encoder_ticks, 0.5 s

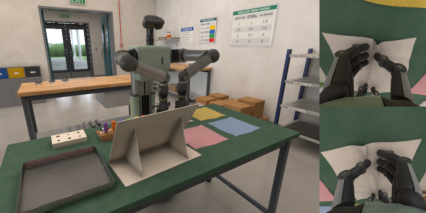R joints 91 21 -115 120 -68 -10 6, 370 -76 17, -2 1 -100, -100 1 2, 13, tips 0 -14 142, 23 18 145, 0 17 145, -23 17 145. L joints 95 21 -120 121 -63 -9 6, 371 85 17, -2 0 -100, 100 -1 -2, 10, tips 0 11 142, 23 -17 145, 0 -17 145, -23 -16 145. Torso joints 750. Base. Camera 1500 -772 537, -82 49 -30, 51 86 0
3080,2291,741,3408,1279,1932,2120,13,0,-14,142,23,18,145,0,17,145,-23,17,145,3128,2283,682,3420,1332,1946,2114,10,0,11,142,23,-17,145,0,-17,145,-23,-16,145,750,0,0,2048

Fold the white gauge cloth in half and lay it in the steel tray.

3079,2292,740,3408,1281,1929,2117,28,0,-23,145,23,22,147,0,22,147,-23,21,147,3126,2282,680,3419,1333,1942,2112,28,0,24,145,23,-21,147,0,-22,146,-23,-21,147,750,0,0,2048
